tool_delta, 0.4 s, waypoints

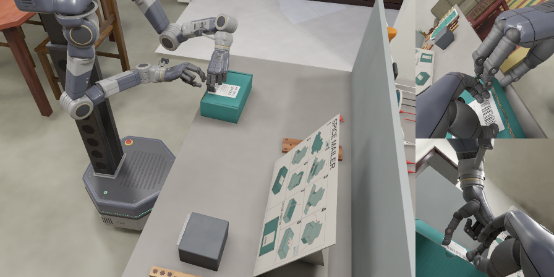R -39 832 1127, 83 48 -28, 45 -88 -15, 22, tips 15 28 124, 24 65 125, 7 65 125, -10 40 66, -22 39 60. L 15 855 1135, 0 100 0, 29 0 96, 44, tips 15 -17 124, 24 -76 125, 6 -76 125, -9 -40 66, -21 -39 60. Base. Camera 942, -1 72 70, 100 1 0

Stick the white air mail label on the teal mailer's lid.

R473513485500500500524t500488500i500512500m500512500r500501499l500500500 L501530450500501499499t499500500i500500500m500499501r500500499l500500500 B501501500
